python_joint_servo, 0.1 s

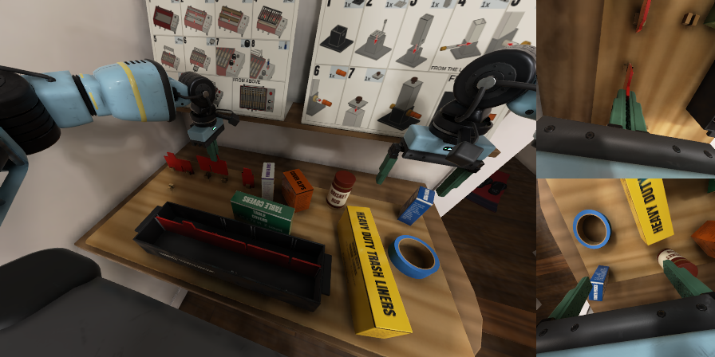R joints 137 35 -100 89 -74 91 -127, 550 -190 199, 0 0 -100, 0 100 0, 110. L joints 136 44 -115 78 -75 81 -59, 597 335 120, 1 0 -100, -100 0 -1, 3. Torso joints 391. Base. Camera 198 25 477, 68 22 -70, 30 -95 0
right.servo_j([2.394, 0.610, -1.745, 1.557, -1.299, 1.592, -2.216])
right.gripper.move(0.110)
left.servo_j([2.368, 0.765, -1.998, 1.361, -1.315, 1.410, -1.037])
left.gripper.move(0.003)
torso.move(0.391)
base.move(0.000, 0.000, 0.000)

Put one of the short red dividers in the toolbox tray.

right.servo_j([2.393, 0.611, -1.745, 1.557, -1.300, 1.592, -2.216])
left.servo_j([2.450, 0.751, -1.990, 1.331, -1.268, 1.497, -1.056])
left.gripper.move(0.000)
